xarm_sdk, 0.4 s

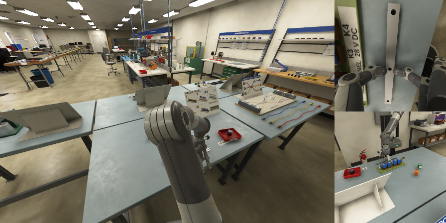R 486 -123 8, 0 0 -100, -96 -29 0, 15, tips 0 -21 158, 30 118 163, 0 17 160, -30 123 159. Base. Camera 28 143 696, 83 -13 -54, -15 -99 0
arm.set_servo_cartesian([486.2, -123.2, 8.0, 179.8, -0.2, -72.9])
arm.set_gripper_position(82)
arm.move_thumb(0.0, -20.6, 157.7)
arm.move_index(30.3, 118.2, 162.6)
arm.move_middle(0.0, 17.3, 159.5)
arm.move_ring(-30.3, 122.8, 158.7)
base.move(0.0, 0.0, 0.0)

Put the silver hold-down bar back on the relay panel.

arm.set_servo_cartesian([486.3, -123.2, 21.5, 179.8, -0.2, -73.4])
arm.set_gripper_position(0)
arm.move_thumb(0.0, -15.8, 155.8)
arm.move_index(30.3, 117.7, 162.9)
arm.move_middle(0.0, 10.0, 156.8)
arm.move_ring(-30.3, 114.0, 165.6)
base.move(0.1, 0.0, 0.0)
